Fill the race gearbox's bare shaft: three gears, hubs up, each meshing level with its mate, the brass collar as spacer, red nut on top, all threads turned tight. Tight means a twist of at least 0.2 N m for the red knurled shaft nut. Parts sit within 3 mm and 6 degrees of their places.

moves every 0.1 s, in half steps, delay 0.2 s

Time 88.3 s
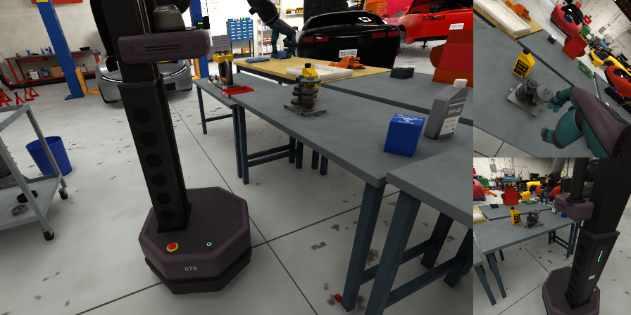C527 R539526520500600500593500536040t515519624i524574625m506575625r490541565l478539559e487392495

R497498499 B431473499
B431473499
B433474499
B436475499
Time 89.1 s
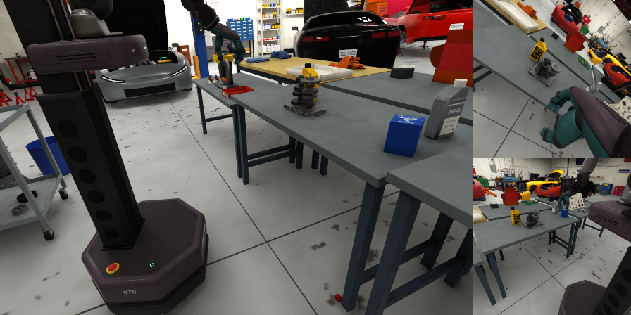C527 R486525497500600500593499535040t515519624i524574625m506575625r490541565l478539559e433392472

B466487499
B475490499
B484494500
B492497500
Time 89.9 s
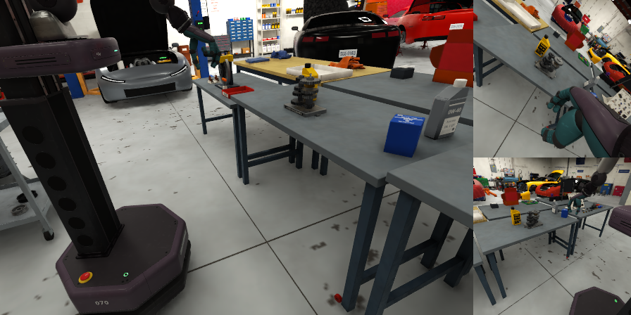C527 R467525489500600500594499535040t515519624i524574625m506575625r490541565l478539559e411392463

hold
hold
R499504498
R499512498e500512500
R499520498e500522500
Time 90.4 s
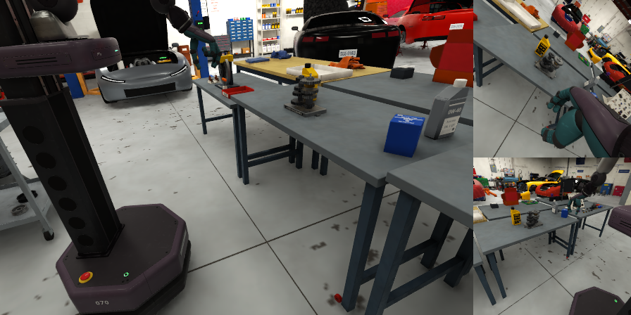C527 R467525489500600500594500535040t515519624i524574625m506575625r490541565l478539559e411392463

R496528498e496532498
R496534498e496538498
R496544498e497546499
R499552498e501554502
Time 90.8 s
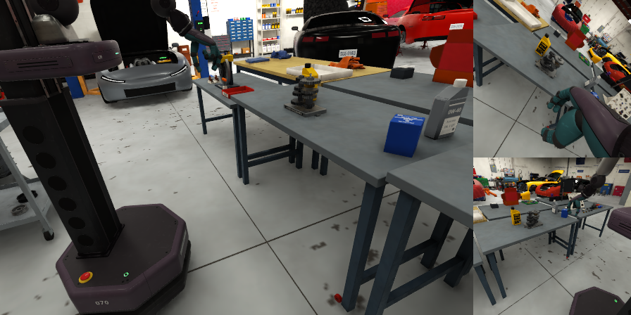C527 R467528489500600500594500535040t515519624i524574625m506575625r490541565l478539559e411395463

R499560498e507558503
R499564498e512560504
R499562498e511560503
R499556498e504556502
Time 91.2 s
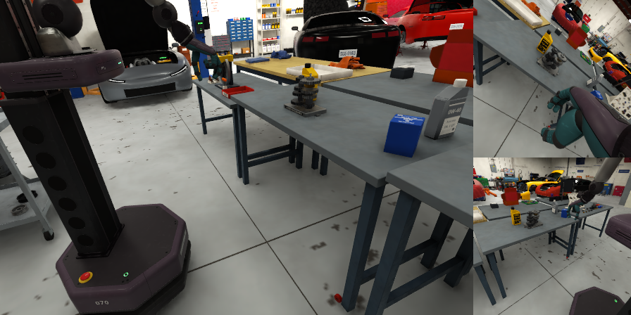C527 R467537489500600500594500535040t515519624i524574625m506575625r490541565l478539559e411404464

R497554499e501556502
R496554498e500554500
R496552498e497554499
R498552497e497554499
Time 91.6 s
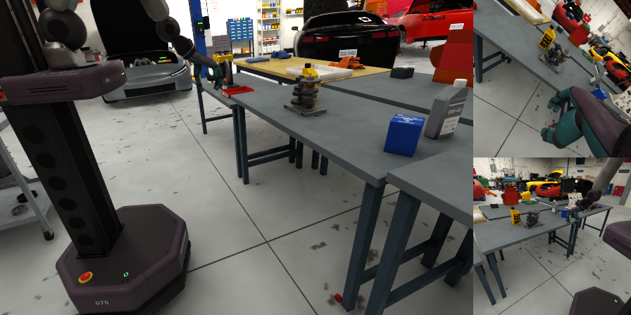C527 R467547489500600500594500535040t515519624i524574625m506575625r490541565l478539559e413413464

R499552498e497554499
R499554498e500556500
R499552498e499556498
R499554498e502556499
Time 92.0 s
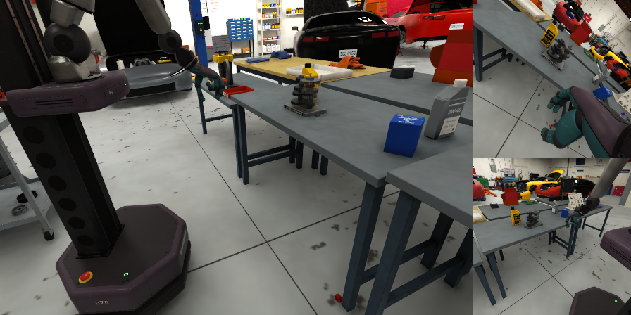C527 R467556489500600500594500535040t515519624i524574625m506575625r490541565l478539559e412422464

R497554499e500554500
R497552499e500554500
R497552499e498552501
R499550498e497552499
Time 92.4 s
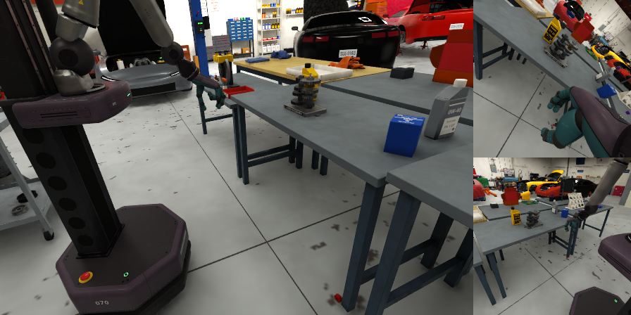C527 R467565489500600500594500535040t515519624i524574625m506575625r490541565l478539559e413431464

R498554497e500556500
R499554498e500556500
R499554498e499554498
R499554498e500556500
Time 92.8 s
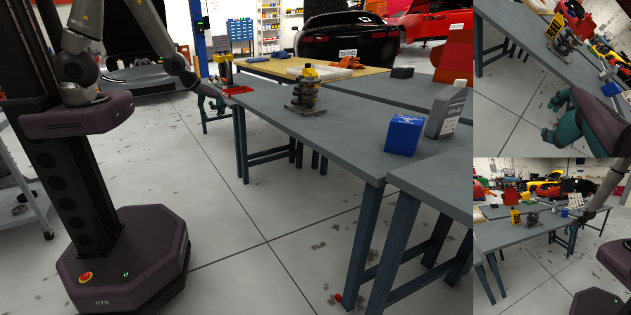C527 R467574489500600500594500535040t515519624i524574625m506575625r490541565l478539559e412440464

R499554498e500554500
R497556499e501556502
R497554499e500554500
R497554499e500556500
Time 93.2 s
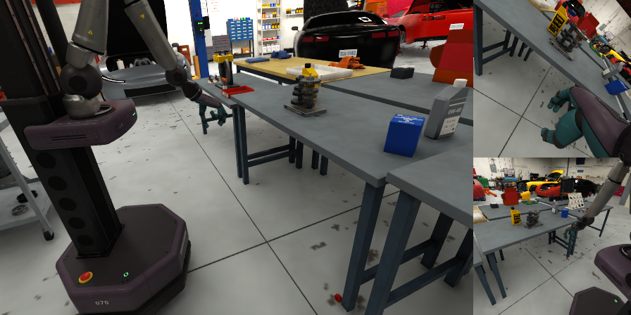C527 R467583489500600500594500535040t515519624i524574625m506575625r490541565l478539559e413450464

R499552498e497554499
R499552498e497554499
R499552498e499554498
R499554498e500554500
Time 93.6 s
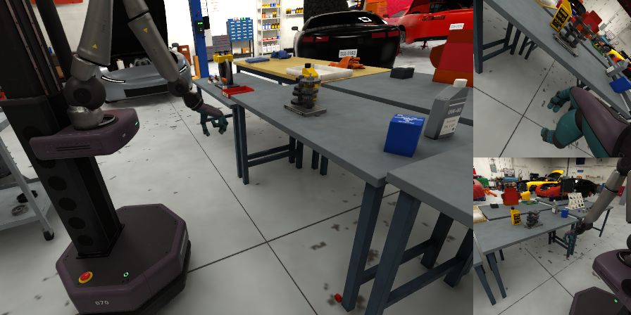C527 R467593489500600500594500535040t515519624i524574625m506575625r490541565l478539559e413459464

R499554498e500554500
R499554498e500556500
R499554498e500556500
R499554498e500556500
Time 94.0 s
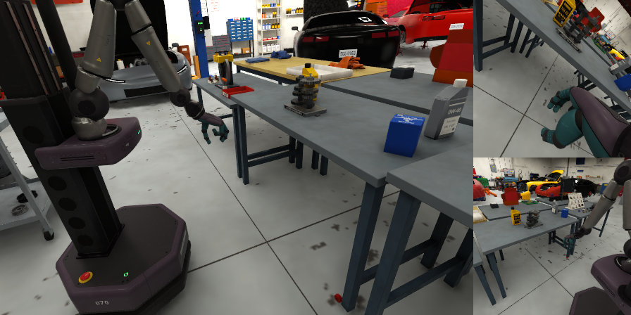C527 R467602489500600500594500535040t515519624i524574625m506575625r490541565l478539559e413468464

R497554499e500556500
R497554499e500554500
R497552499e500554500
R499552498e500554500
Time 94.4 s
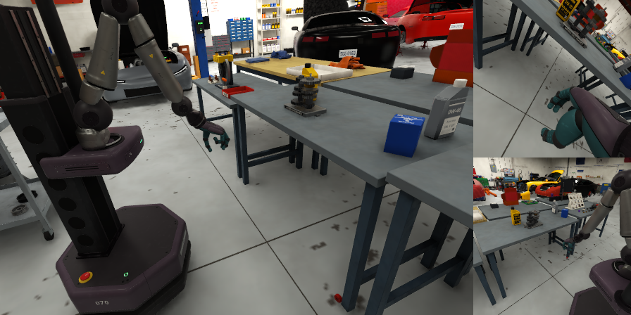C527 R467611489500600500594500535040t515519624i524574625m506575625r490541565l478539559e413477464

R499548498e497552499
R499544498e492548498
R499536498e486542497
R499528498e489534497
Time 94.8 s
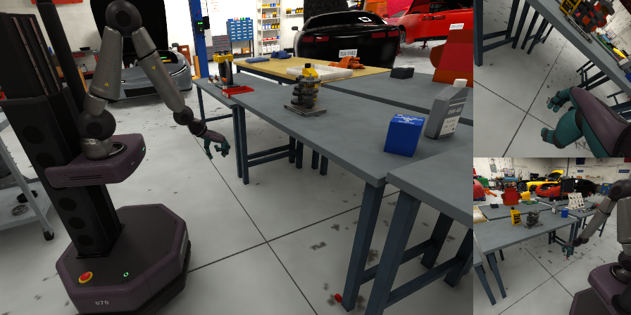C527 R467620489500600500594500535040t515519624i524574625m506575625r490541565l478539559e412486464

R499518498e493522497
hold
hold
hold
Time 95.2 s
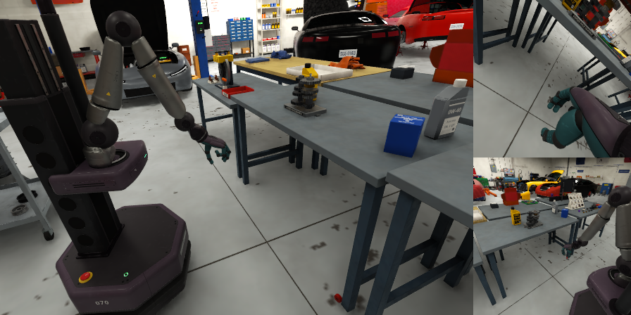C527 R467625489500600500594500535040t515519624i524574625m506575625r490541565l478539559e411492463

hold
R497506499
R497516499e501518502
R497532499e500534500
R499548498e500550500
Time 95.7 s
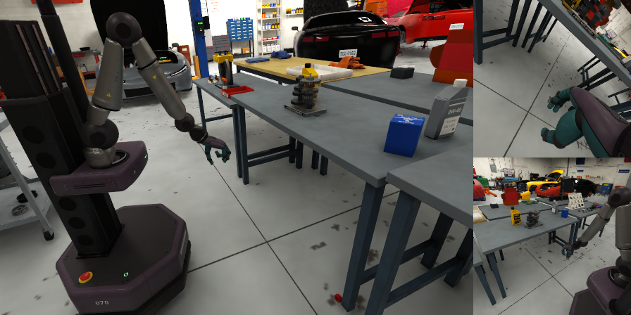C527 R467626489500600500594500535040t515519624i524574625m506575625r490541565l478539559e411492463

R499560498e508558502
R500566500e512562504
R500562500e509560504
R500556500e504558502
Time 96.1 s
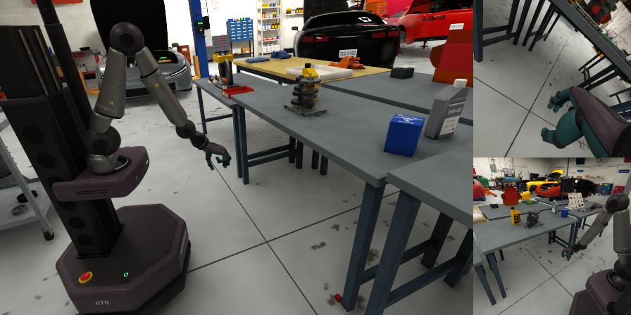C527 R467634489500600500594500535040t515519624i524574625m506575625r490541565l478539559e411499464

R499552498e500554500
R499554498e500554500
R499554498e500556500
R499554498e500556500
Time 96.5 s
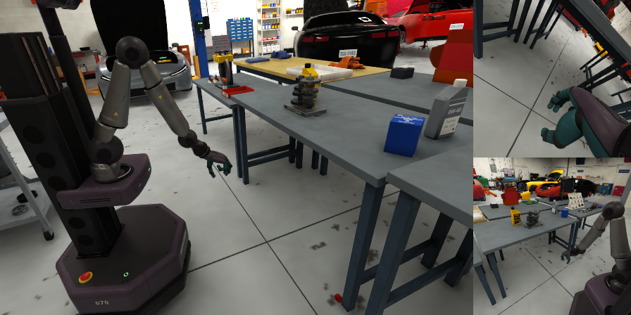C527 R467644489500600500594500535040t515519624i524574625m506575625r490541565l478539559e413509464

R499552498e499554498
R499552498e500554500
R497552499e500554500
R497552499e500554500
